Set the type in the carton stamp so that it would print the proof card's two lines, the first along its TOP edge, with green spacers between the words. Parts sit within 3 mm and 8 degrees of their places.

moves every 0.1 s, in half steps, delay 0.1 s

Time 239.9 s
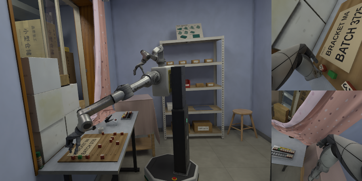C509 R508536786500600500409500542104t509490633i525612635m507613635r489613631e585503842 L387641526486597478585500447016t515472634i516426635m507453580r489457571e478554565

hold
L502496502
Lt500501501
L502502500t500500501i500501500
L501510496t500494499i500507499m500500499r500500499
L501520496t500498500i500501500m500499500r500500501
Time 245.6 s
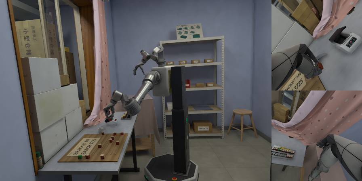C509 R508536787500600500409500542104t509490633i525612635m507613635r489613631e585503842 L433625654507598483595488471008t516465634i516432635m507451568r488453560e489584571

L546500623503492495500t500481494e436566617
L548500622503492493500t500481494
L547498625503494493500t500481494
L546498623503494495500t500481494
L548498622503494495500t500481494e444508626
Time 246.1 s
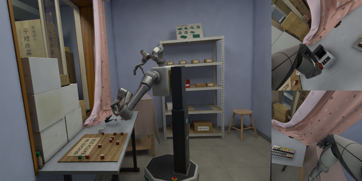C509 R508536787500600500409500542104t509490633i525612635m507613635r489613631e585503842 L445625688512598486596485477008t516465634i516432635m507451568r488453560e473602603

L548498622503494495500t499481494e413456612
L546498619503494493500t499481493e409434612
L544498619503492493500t499481493e431440621
L544498619503492495500t499481494e456454626
L546500621505492495500t499481494e470456628
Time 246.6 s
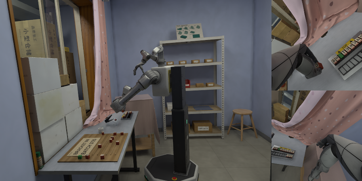C509 R508536787500600500409500542104t509490633i525612635m507613635r489613631e585503842 L458625722516598489597482483008t516465634i516432635m507451568r488453560e454595636

L548502622505492493500t499481494e472442627
L545506617505494493500t499481494e475424621
L542512607505494495500t499481494e482416614
L533518586506494497500t499481493e491426592
L523524563506496497500t499481493e500444569
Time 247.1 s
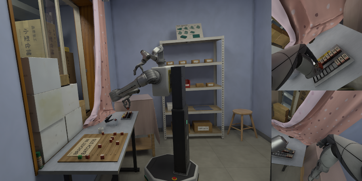C509 R509536787500600500409500542104t509490633i525612635m507613635r489613631e585503842 L470628754520598492597479489008t516465634i516432635m507451568r488453560e447577671

L514526538503498495500t499481493e504472540
L506526515t499481494e506500515
L502524502t499481494
L500520498t499481494
L502516498t499481494
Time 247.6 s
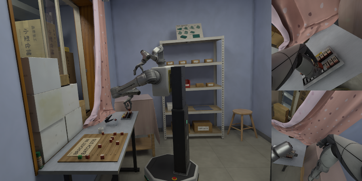C509 R508536787500600500409500542104t509490633i525612635m507613635r489613631e584503842 L472636761522597494597477490008t516465634i516432635m507451568r488453560e448572681

L502510498t499481494
L500506498t499481493
L500502498t499481493
Lt499481493
Lt499482494
Lt499482494
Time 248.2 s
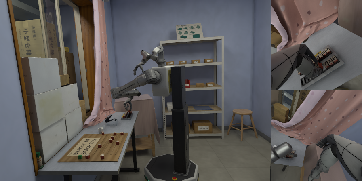C509 R509536787500600500409500542104t509490633i525612635m507613635r489613631e585503842 L472638761522597494597477490008t516465634i516432635m507451568r488453560e449573681

Lt499482494
Lt499481494
Lt498481494
Lt498481494
L499500494t498481494
Lt498481494
Lt498481494
Lt498481493
Lt498481493
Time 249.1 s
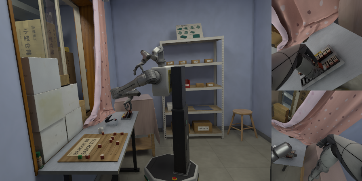C509 R509536787500600500409500542104t509490633i525612635m507613635r489613631e585503842 L472638761522597494597477490008t516465634i516432635m507451568r488453560e449573680

L502500498502500502500t498481493
L502510498504502501500t498482494
L503518495506502501500t498482494
L503520495t498482494
L502514498t498482494i503519493
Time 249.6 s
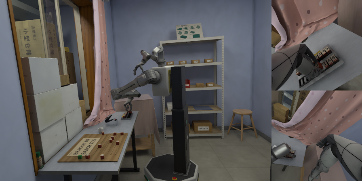C509 R509536787500600500409500542104t509490633i525612635m507613635r489613631e585503842 L472641761521598497597478488008t516465634i516432635m507451568r488453560e449576679

L502508500t498482494
L502506498t498482494
L497504494t498481494
L495502493500500502500t498481494
Lt498481494
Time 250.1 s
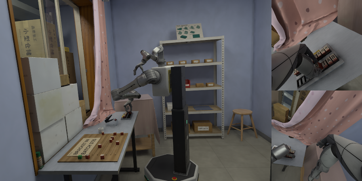C509 R509536787500600500409500542104t509490633i525612635m507613635r489613631e585503842 L472643761521598497597479488008t516466634i516432635m507451568r488453560e449577679

L504502499495500507500t498481494
L509506505487500518500t498481494e517490548
L513508508478500528500t498480494e529482575
L516508510474500530500t498480494e534462590
L513508508478500528500t498480493e535456586
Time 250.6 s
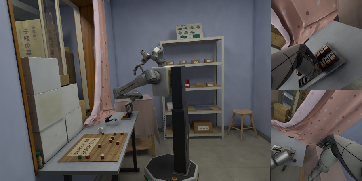C509 R509536787500600500409500542104t509490633i525612635m507613635r489613631e585503842 L473645761507599485599492490008t516466634i517432635m507451568r488453560e453575687

L507502503487500518500t498481493e521472549
Lt498481493
Lt498481494
Lt498481494
Lt498487496i502512496
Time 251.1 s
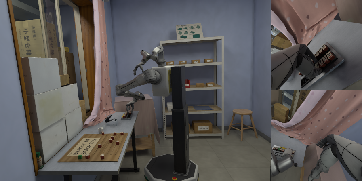C509 R508536787500600500409500542104t509490633i525612635m507613635r489613631e584503842 L473646762496597477600501490008t516466634i517432635m507451568r488453560e457569699

Lt500497499i501503499
Lt500501500i500499500
hold
Lt500501500i500499500
hold
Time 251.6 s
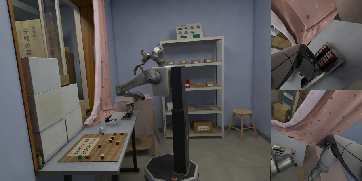C509 R509536787500600500409500542104t509490633i525612635m507613635r489613631e584503842 L474646762496597477599501490011t516468634i517430635m507451568r488453560e457569699

Lt500503500i500497500
hold
Lt500503500m500501502r500501502
Lt500502500m500501506r500502505
Lm500502508r500501506
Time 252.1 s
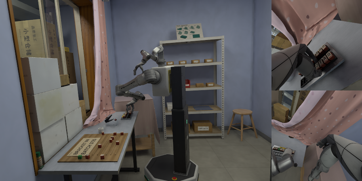C509 R509536787500600500409500542104t509490633i525612635m507613635r489613631e584503842 L474646762496597477599501490015t515471634i516427635m507452569r488454561e457569699

L502490498t500501500m500501508r501501506e499486506
L501480496m500501504r501501505e495474509
L499466494m500500502r500502504e488470502
L494454487500504500500m499500502r500501503
L487444468502508500500
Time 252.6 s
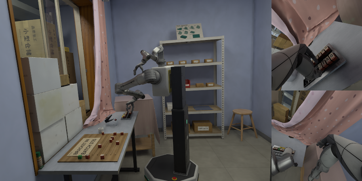C509 R509536787500600500409500542104t509490633i525612635m507613635r489613631e584503842 L473641762496597477599501490016t515472634i517427635m507454578r489456570e456565700

L479440442504512497500m500499502
L467442414504518497500e437448414
L456448393504522499500m500499501e433444391
L450460380504526499500e438450366
L449474372504528497500e447452346
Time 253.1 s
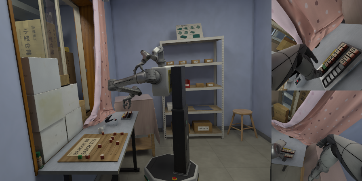C509 R508536787500600500409500542104t509490633i525612635m507613635r489613631e584503842 L465626742493598482596502474016t515472634i517427635m507453580r489456571e442553681

L448488368503528495500e463456334
L449496370503528495500e479458319
L447498370506528497500e501458312
L447500370506528497500e522454307
L449500370503528495500e546452305
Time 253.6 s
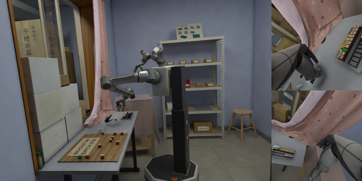C509 R508536787500600500409500542104t509490633i525612635m507613635r489613631e585503842 L451624707492599489586501449016t515472634i517427635m507453580r489456571e434541634

L449500372503528495500e567448312
L447502372505528495500e586442328
L445508373505528495500e596446352
L445516371505528495500e596454381
L445522373505526495500
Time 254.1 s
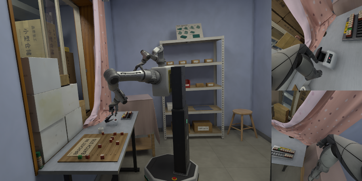C509 R509536787500600500409500542104t509490633i525612635m507613635r489613631e585503842 L437625673493600494569501428016t515472634i517427635m507453580r489456571e454527587

L445530373503526493500
L445532377503526493500
L452530392503524495500
L459528403503522495500
L465526410501520494500
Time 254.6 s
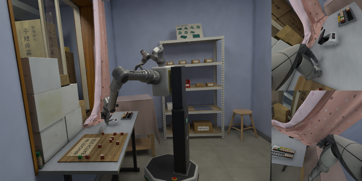C509 R508536787500600500409500542104t509490633i525612635m507613635r489613631e585503843 L423633641497600498549500413016t515472634i517427635m507453580r489456571e473524569

L470526418501518496500
L475526437502514498500
L484522460502508498500
L493516481500504500500
L499510494
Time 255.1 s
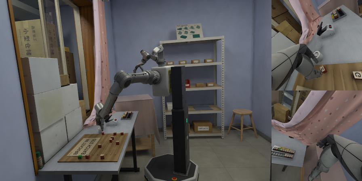C509 R508536786500600500409500542104t509490633i525612635m507613635r489613631e585503842 L416640624500600501538500407016t515472634i517427635m507453580r489456571e477531565

L502504500
L504502501
hold
hold
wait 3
L502496502
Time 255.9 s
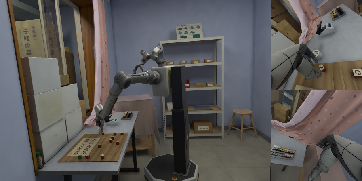C509 R508536787500600500409500542104t509490633i525612635m507613635r489613631e585503842 L416642624500600500537500407016t515472634i517427635m507453580r489456571e476533565

hold
L504498501
hold
hold
L506506501
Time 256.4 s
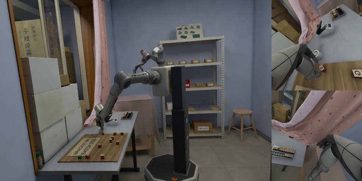C509 R508536787500600500409500542104t509490633i525612635m507613635r489613631e585503842 L417641624500600500537500407016t515472634i517427635m507453580r489456571e476532565

L510516502500498500500
L508522503
L504524501
L502518500
L502510500
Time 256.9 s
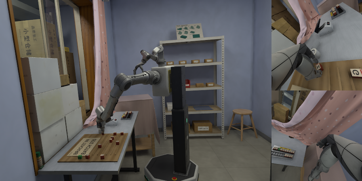C509 R508536787500600500409500542104t509490633i525612635m507613635r489613631e585503842 L418647624500600500538500408016t515472634i517427635m507453580r489456571e476536565

L502504500
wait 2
Lt500499500
Lt501495500i500504500
hold
Lt501496500
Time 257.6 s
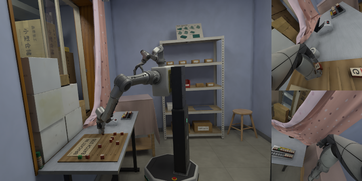C509 R508536787500600500409500542104t509490633i525612635m507613635r489613631e585503842 L418648624500600500538500408014t515471634i517427635m507453580r489456571e476537565

Lt501497500i500504500
Lt501496500
Lt500497499i500504499
Lt501489497i502510497m500500497r500500498
Lt502482494i503517494r500500497
Lt502481494i503518494m500500496r500500497
